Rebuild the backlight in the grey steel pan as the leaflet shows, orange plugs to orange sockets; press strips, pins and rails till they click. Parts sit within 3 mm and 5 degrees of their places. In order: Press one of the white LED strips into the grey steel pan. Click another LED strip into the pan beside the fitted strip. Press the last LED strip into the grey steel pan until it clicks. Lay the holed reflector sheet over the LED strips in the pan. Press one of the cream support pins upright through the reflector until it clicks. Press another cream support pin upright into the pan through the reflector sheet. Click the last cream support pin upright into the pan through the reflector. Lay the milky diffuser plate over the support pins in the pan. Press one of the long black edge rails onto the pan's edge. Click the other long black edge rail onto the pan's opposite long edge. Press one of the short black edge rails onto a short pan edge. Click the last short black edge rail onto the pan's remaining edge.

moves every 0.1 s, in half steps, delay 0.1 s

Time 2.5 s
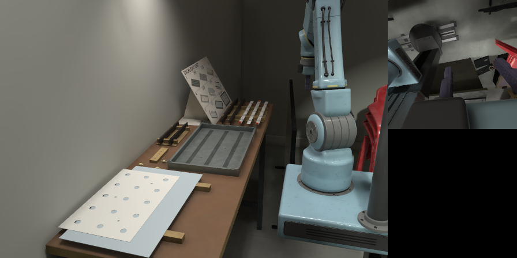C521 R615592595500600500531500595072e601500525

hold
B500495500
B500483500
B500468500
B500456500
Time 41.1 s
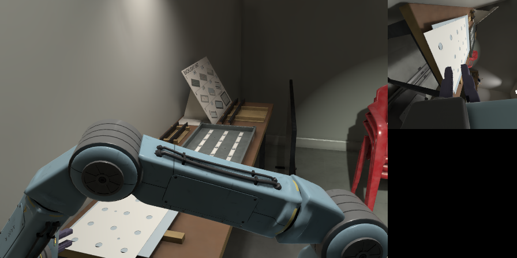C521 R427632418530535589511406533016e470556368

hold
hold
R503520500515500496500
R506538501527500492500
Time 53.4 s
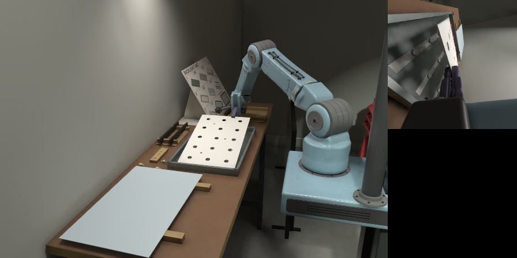C521 R544626612470519407494402481000e572556605

hold
R499502498500502500500
R497504497
hold
R500502500501500502512
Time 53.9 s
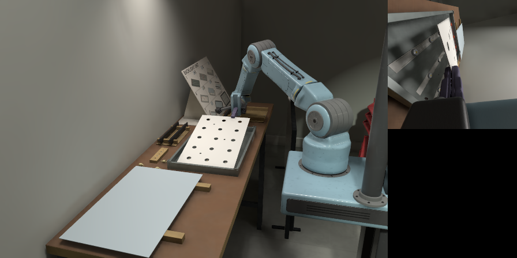C521 R543626612469520407494402481000e572556605

R500500500
hold
hold
hold
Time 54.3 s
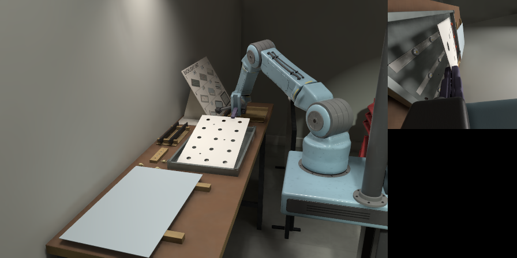C521 R543626612469520407494402480000e571556605

hold
hold
hold
R500502500502500499500
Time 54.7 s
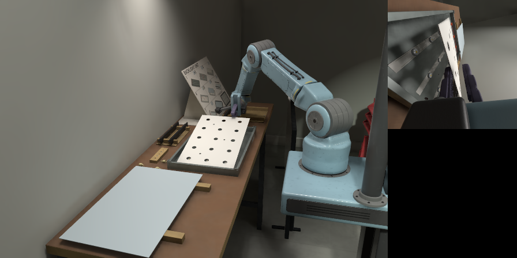C521 R543626612469520407494402481018e572556605

R501510502512500496500
R503516503524500491500
R501520504530500489500
R502522506532500489500
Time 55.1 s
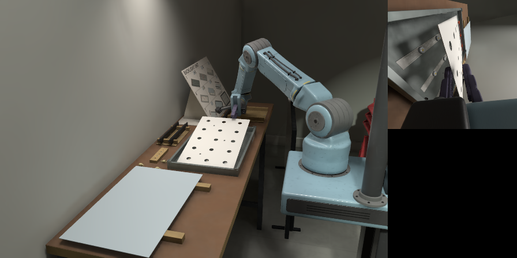C521 R543630612470535411489406466018e565554600

R502522506531500491500
R502522506531500491500
R502524506530498489500
R502524506528498490500
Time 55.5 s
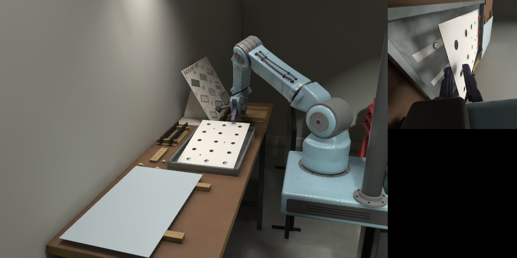C521 R544634614473555421483416448018e557552594

R502522506525500493500e461502467
R502520506522500492500
R501512504513500494500
hold
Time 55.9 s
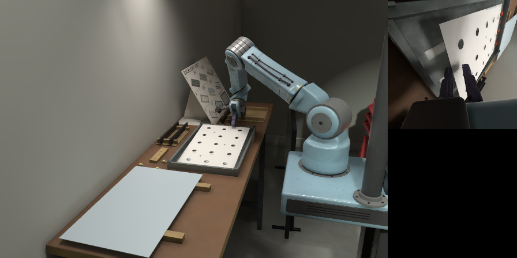C521 R544639615478570432478428434018e548552586

hold
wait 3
R499502498
R497502497
hold
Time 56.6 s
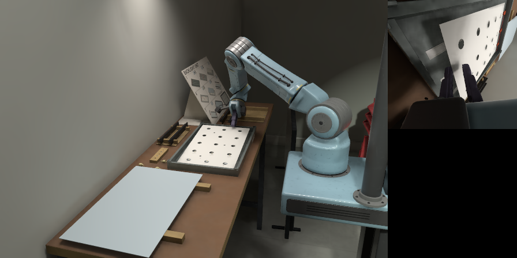C521 R544639615478570432478428434018e548552586

hold
hold
R500506500504500499500
R501512502509500498500
R503512503510500497500
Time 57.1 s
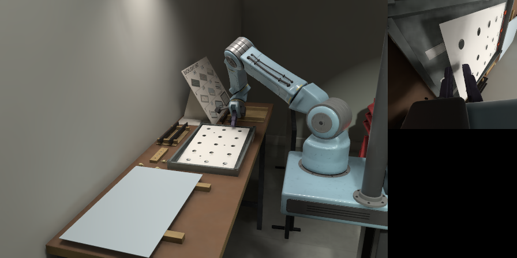C521 R544640615478571433478429433018e547552586

R502506506507500497500
R502496506504500499500
R502488506
R502476506
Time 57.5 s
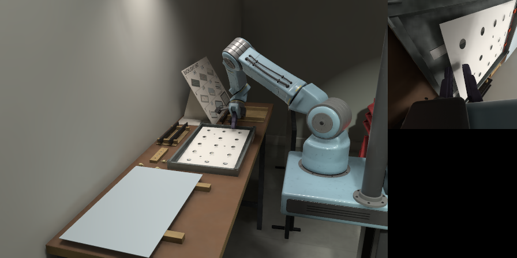C521 R545641616479575437477434429018e546552584

R502464509
R502458509
R503462507
R503478503
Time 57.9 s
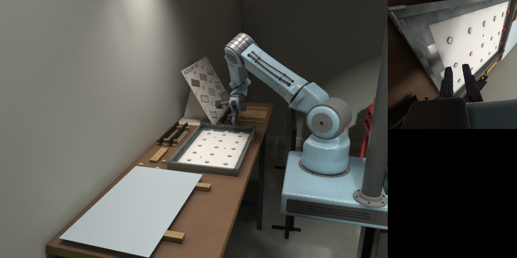C521 R545634617479575437477434429018e548548583

R501492502
hold
hold
R470498485504518502500
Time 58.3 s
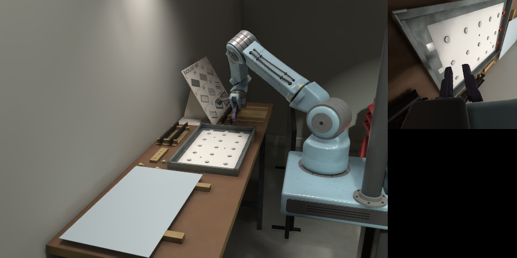C521 R545631618479575437477434429018e550546583

R441496471508536507500
R415490461512550511500
R403488462513558513500e478454428
R394484467508564514500e480458427
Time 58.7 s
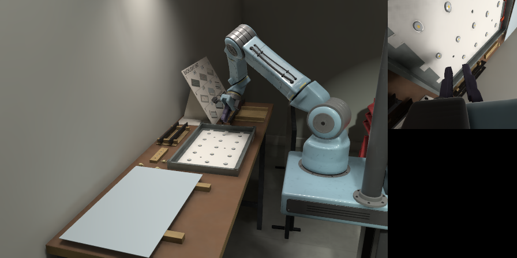C521 R531630612458577451460436434018e547540575

R392482474504566515500e483464431
R392478484497566515500
R390476491491566515500
R392478497487568516500
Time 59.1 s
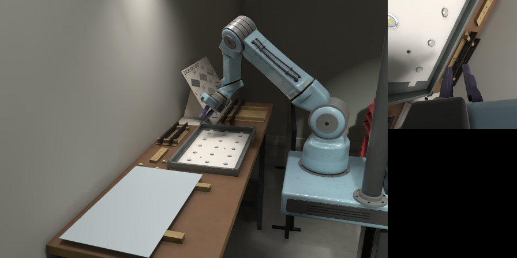C521 R508626606433572479439432460018e544532560

R395476500483572517500
R406478504478570515500e481494448
R414478505476568514500e481498451
R426484500471568515500e485498453
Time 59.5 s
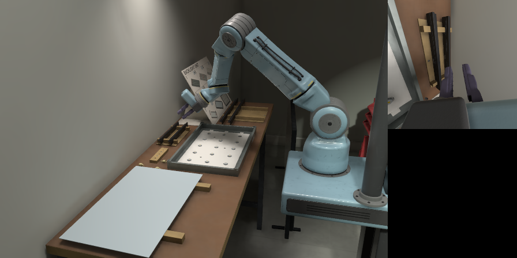C521 R486621606423563508437423504018e540529549

R438486496467568513500e488498456
R447492489466566512500
R455498479465566510500
R467506468462564507500
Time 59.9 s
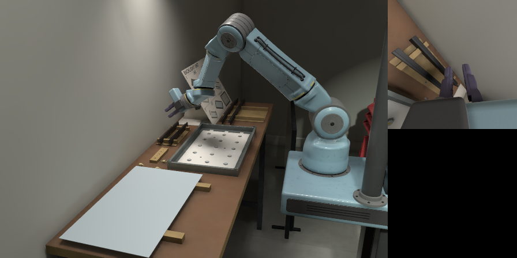C521 R473619605427562530458425552018e538529540

R472510458459562507500
R477514446459562507500
R479520435458560505500
R477526421455558505500
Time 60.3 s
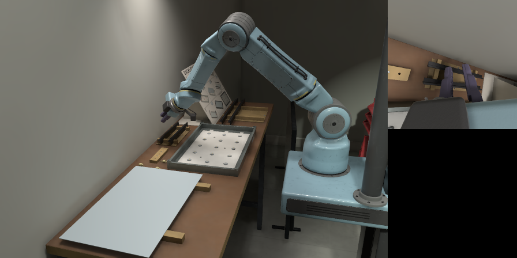C521 R467622594442570541495446584018e537527533

R474530413457552504500
R469534404461542503500
R464536401467534503500
R461534403473524504500
